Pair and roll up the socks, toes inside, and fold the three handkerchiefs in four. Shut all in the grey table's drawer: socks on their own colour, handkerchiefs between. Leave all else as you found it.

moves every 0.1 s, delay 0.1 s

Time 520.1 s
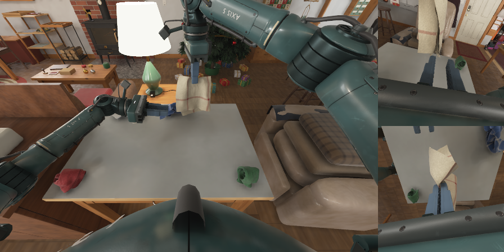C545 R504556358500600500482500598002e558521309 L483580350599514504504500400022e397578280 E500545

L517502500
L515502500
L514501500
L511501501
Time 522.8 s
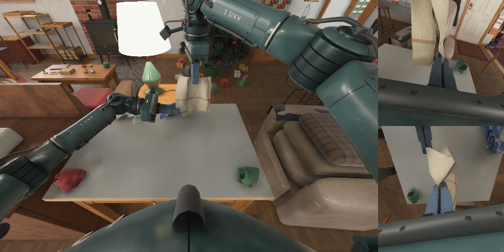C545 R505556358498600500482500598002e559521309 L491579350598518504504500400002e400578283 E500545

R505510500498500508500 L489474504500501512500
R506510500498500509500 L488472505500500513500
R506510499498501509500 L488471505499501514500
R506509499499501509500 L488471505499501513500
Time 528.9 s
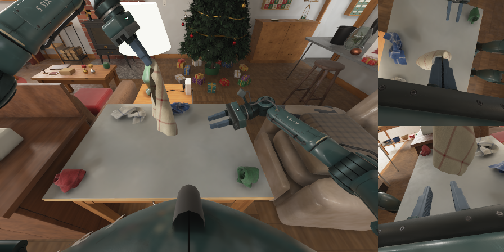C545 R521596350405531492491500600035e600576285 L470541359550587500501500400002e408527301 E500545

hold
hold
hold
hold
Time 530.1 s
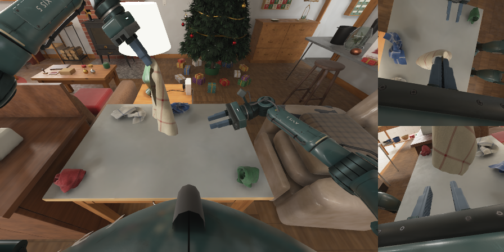C545 R521596350405531492491500600035e600576285 L470541359550587500501500400002e408527301 E500545

hold
hold
hold
hold
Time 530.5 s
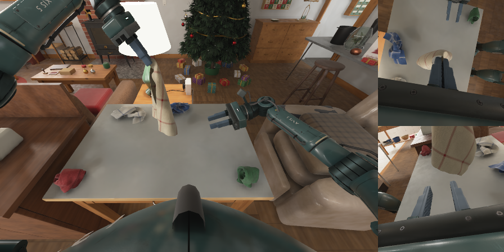C545 R521596350405531492491500600035e600576285 L470541359550587500501500400002e408527301 E500545

hold
hold
hold
hold
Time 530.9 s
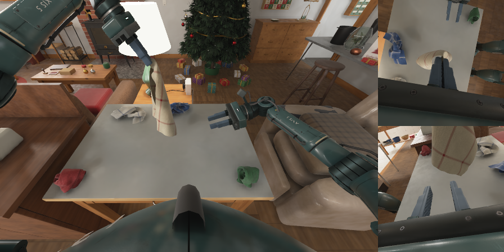C545 R521596350405531492491500600035e600576285 L470541359550587500501500400002e408527301 E500545

hold
hold
hold
hold
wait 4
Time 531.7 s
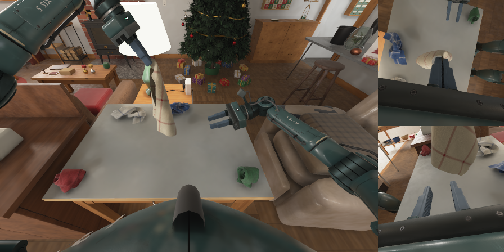C545 R521596350405531492491500600035e600576285 L470541359550587500501500400002e408527301 E500545

hold
hold
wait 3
L500500500500497501500
L500500500500494502500
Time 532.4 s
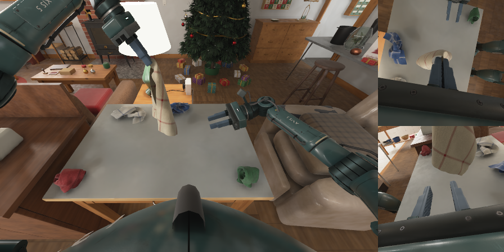C545 R521596350405531492491500600035e600576285 L470541359550587500501500400002e408527301 E500545

L500499500500492503500
L500500500500491504500
L500500500500490504500
L500500500499489504500
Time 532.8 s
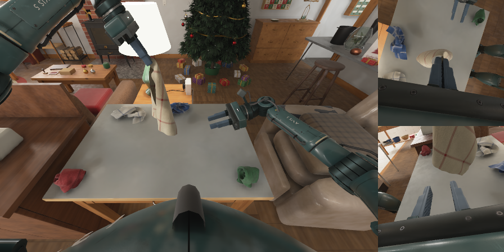C545 R521596350405531492491500600035e600576285 L470541359546589506512500401002e407526300 E500545

L500500500499489504500
L501500500499488505500e500491498
L500500500498487505500
L500499500498487505500
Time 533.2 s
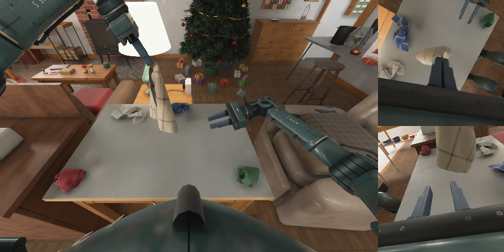C545 R521596350405531491491500600035e600576285 L470542359537592512531500405002e407523300 E500545

L500500500498486505500
L500500500498485505500
L500500500497485505500
L500500500497485505500
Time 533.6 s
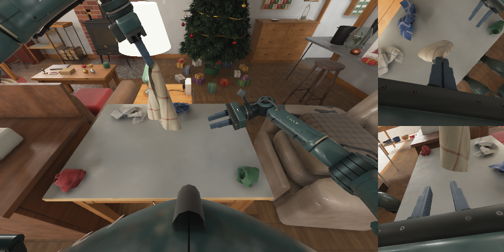C545 R521595350405531491491500600035e600576285 L470541359528595516549500413002e408520300 E500545

L500500500497485505500
L500499500496484505500
L500500500495484505500
L500500500495484504500
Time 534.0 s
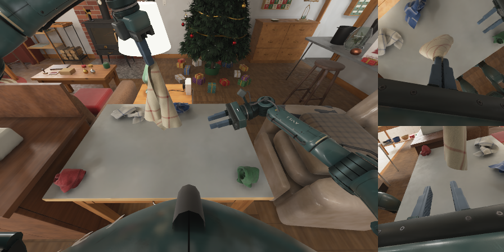C545 R521595350405531492491500600035e600576285 L470541359517597516568500426002e412517301 E500545

L500500500496483504500
L500500500495484504500
L500500500495484504500
L500500500495484503500
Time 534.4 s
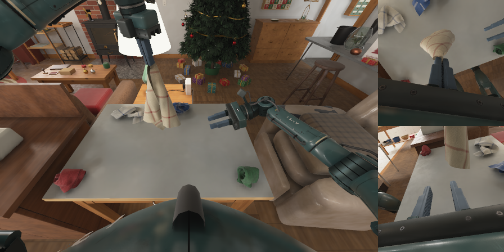C545 R521595350405531492491500600035e600576285 L470541359507599511585500448002e419514302 E500545

L500500500495484503500e513491501
L500500500494484502500
L501499499494484502500e513491500
L500500500494485502500
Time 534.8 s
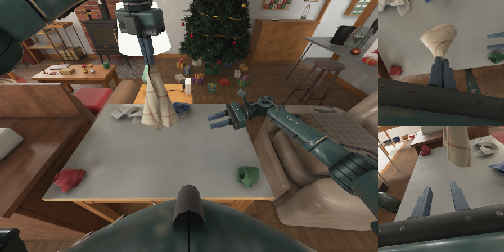C545 R521595350405531491491500600035e600576285 L470541359502600505594500467002e423512303 E500545

L500500500495485501500e512491500
L500500500495485501500
L500499500495486501500
L500500500495487500500
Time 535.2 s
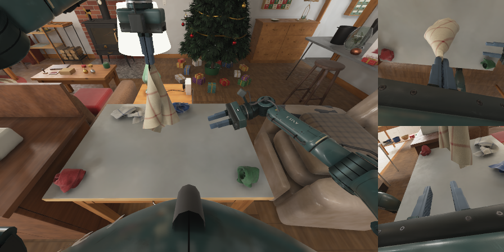C545 R521595350405531492491500600035e600576285 L470541359499600495600500492002e430508303 E500545

L500500500495487500500
L500500500495488500500
L500500500495488499500
L500501500496489499500
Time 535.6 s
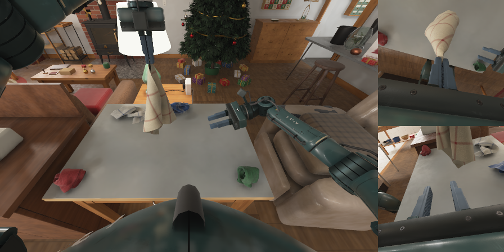C545 R521595350405531492491500600035e600576285 L470541359501599489600500509002e433509304 E500545

L500501500496490499500
L500500500497491500500
L500499500497492500500
L500500500497493499500
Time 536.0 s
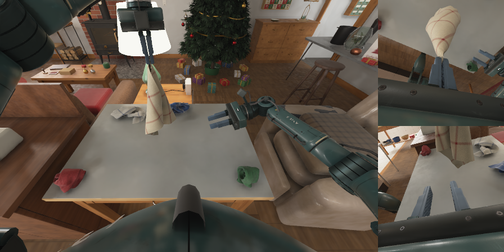C545 R521595350405531492491500600035e600576285 L470541359504599483597500525002e435510305 E500545

L500500500498494499500
L500500500498495499500
L500500500499497500500
hold
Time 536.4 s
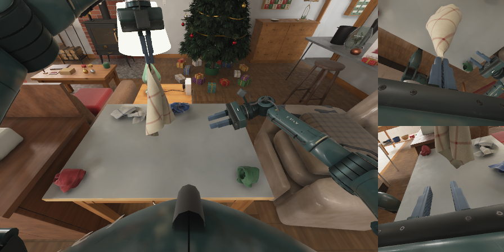C545 R521595350405531492491500600035e600576285 L470541359507598480594500534002e437510305 E500545

hold
hold
hold
hold
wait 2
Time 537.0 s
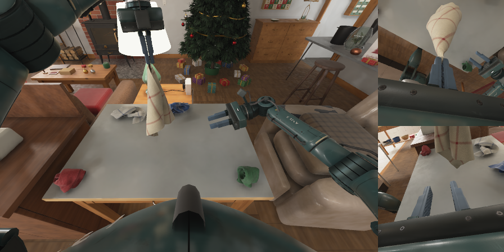C545 R521595350405531492491500600035e600576285 L470541359507598480594500534002e437510305 E500545

hold
hold
hold
hold
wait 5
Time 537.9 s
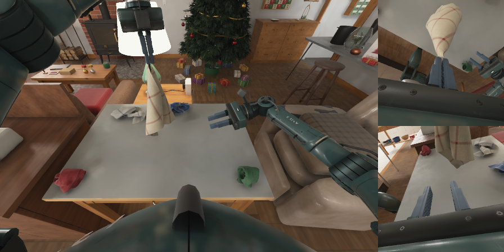C545 R521595350405531492491500600035e600576285 L470541359507598480594500534002e437510305 E500545

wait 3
L500499499
R497501500500500502500 L501497497500503500500
R495502499500500503500 L502494495500507500500
R493504499500500504500 L502492493501509500500
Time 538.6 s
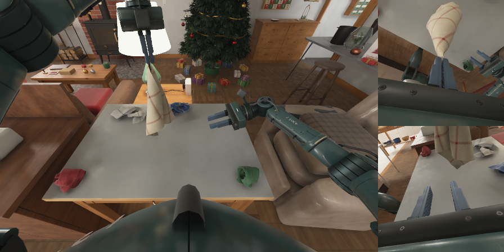C545 R520596350405529491491500600035e600577285 L470540358506598480596501530002e437510305 E500545

R492504500500500504500 L503491492501511500500e497490495
R490504500499500505500 L503490491501512500500e498488495
R490504499499501505500 L503489490501514500500e498488494
R489505499500501505500 L503489489501515500500e497488494
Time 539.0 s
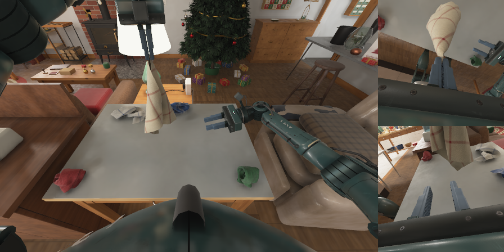C545 R516597350403523491491501600035e597580285 L472536355502598481599500515002e436506303 E500545

R488504499500500506500 L504488489501515500500e498488494
R488505499500500506500 L504487489501515500500e499488494
R489506499499501506500 L503487488501516500500e498488493
R488505499499501506500 L503487488501516499500e497488493
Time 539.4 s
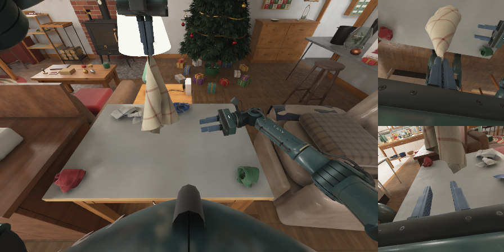C545 R511600350401515492492500600035e593583284 L473531350498598482600500491002e435501301 E500545

R488505499500500506500 L504488488501516499500e498489493
R488504499500500506500 L504488489501515500500e499489493
R489505499499500506500 L504488489501515500500e499489493
R490505499499500506500 L503489490501514500500e499490494
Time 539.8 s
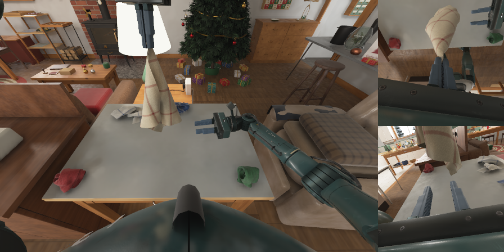C545 R506602349400504492492500600035e587588284 L475525344494599485594500465002e434495297 E500545

R491504499500500505500 L502490491501513499500e498492494
R491503500500501504500 L502491492500511499500e499493494
R492503500500501504500 L503492492500510500500e500493495
R494503500500500503500 L503494494500508500500e500495496
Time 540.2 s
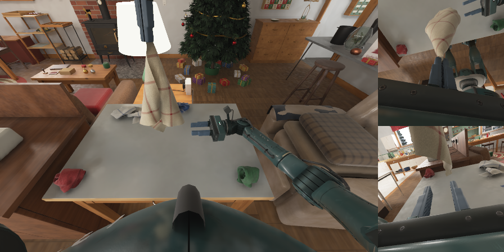C545 R502603349400498493493500600035e584590284 L476522341493599487587500451002e433492295 E500545

R496503500500500502500 L502495495501506500500
R497501500500500501500 L500497498500504500500
hold
L501500500500500500500
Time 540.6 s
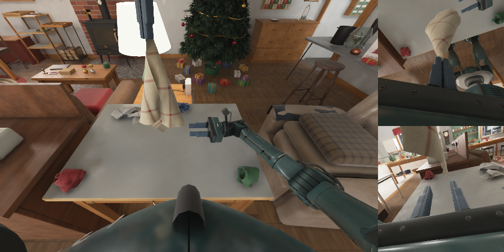C545 R501604349400495493493500600035e581591284 L476520339492599488583500444002e433491293 E500545

hold
L500500500
hold
hold
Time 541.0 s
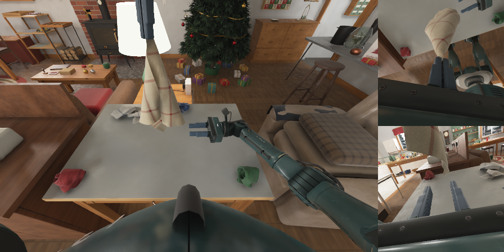C545 R500604349400495493493500600035e581591284 L476520339492599488583500444002e433491293 E500545

hold
hold
hold
hold
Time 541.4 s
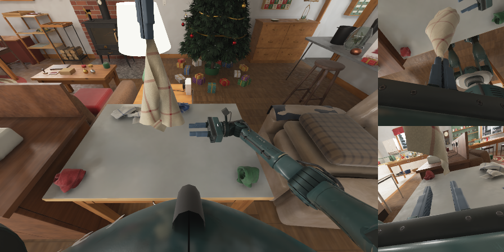C545 R501604349400495493493500600035e581591284 L476520339492599488583500444002e433491293 E500545

hold
hold
hold
hold
hold
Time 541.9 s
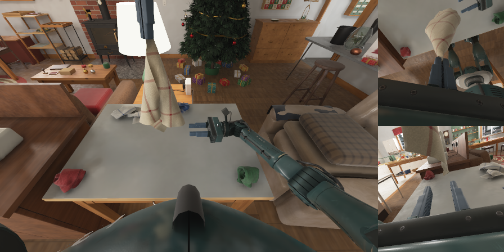C545 R501604349400495493493500600035e581591284 L476520339492599488583500444002e433491293 E500545

hold
hold
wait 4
R491501502500498500500
R481502505500495500500
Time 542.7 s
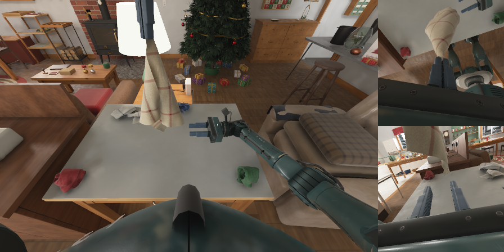C545 R499604350400495492492500600035e579591285 L476520339492599488583500444002e433491294 E500545

R473502507500493500500
R471503508500493500500
R472502507500494500500
R474501505500495500500
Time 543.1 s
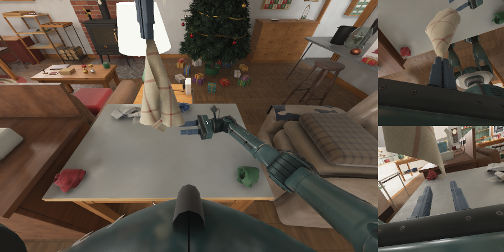C545 R489605352402495483483500598035e567587292 L476520339492599488583500444002e433491293 E500545

R477500502500496499500
R480500499
R483500497500499500500
R484501496500499500500
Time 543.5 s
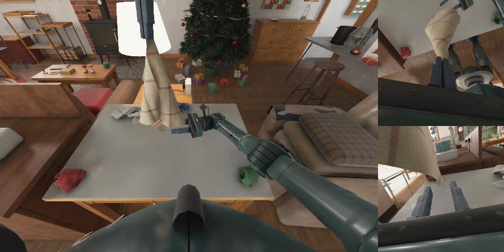C545 R479605353403495478478500598035e553580298 L476520339492599488583500444002e433491293 E500545

R485499496500499500500
R487499496500499500500
R490499496500499500500
R492499497
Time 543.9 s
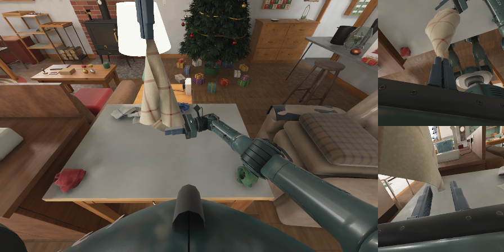C545 R473605351403495476476500597035e548579298 L476520339492599488583500444002e433491293 E500545

R495500499
hold
hold
hold
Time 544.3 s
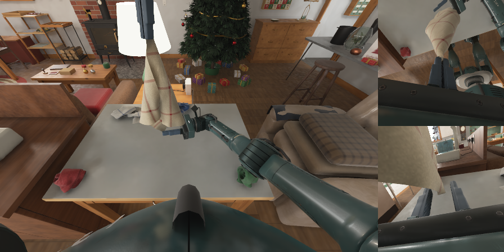C545 R471605350403495476476500597035e547579298 L476520339492599488583500444002e433491293 E500545

hold
R500500500500500500493
hold
R500500500500500500493
R500500500500500500493
R500500500500500500493
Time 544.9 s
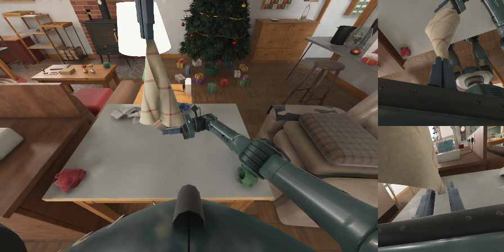C545 R471605350403495476476500597025e547579298 L476520339492599488583500444002e433491293 E500545

R500500500500500500493
R500500500500500500493
R500500500500500500494
R500500500500500500496
